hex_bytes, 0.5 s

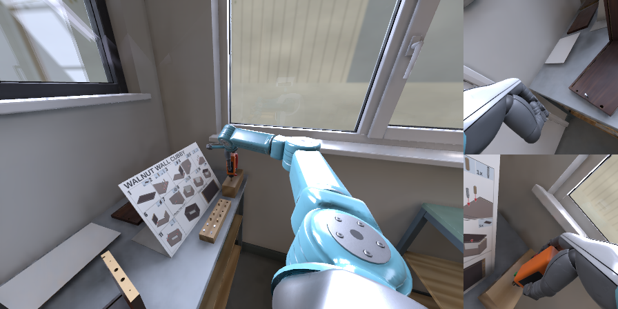R -5 371 710, 5 100 7, 13 -8 99, 63, tips 15 7 125, 21 85 125, 4 85 126. L -437 385 -118, 0 100 0, 73 0 -69, 0, tips 21 -44 80, 18 -46 124, 6 -43 74. Base. Head -62 24. Camera 1323, 0 41 91, 100 0 0

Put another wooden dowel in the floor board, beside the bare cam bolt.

7F87FE4E680080080059F800800800800800800800800800800800800800800800FFF800800800800800800800800800800800800800800
